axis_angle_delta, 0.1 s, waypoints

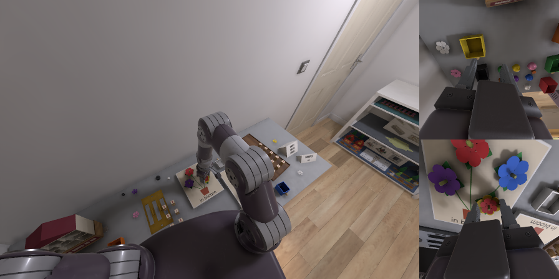R 402 -114 52, -1 0 -100, 70 -72 -1, 46. L 118 582 113, 0 0 -100, -7 -100 0, 54. Base. Head -17 50. Camera 15 -20 868, 62 -19 -76, -30 -96 0

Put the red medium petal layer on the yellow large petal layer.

right position: 0.0 -0.1 0.0; rotation: -0.51 -0.86 -0.03 0.1; gripper: 4.9
left position: 0.0 0.0 0.0; rotation: 0.68 -0.73 0.09 0.1; gripper: 5.3
base: 0.0 0.0 0.0
head: 0.1 0.0
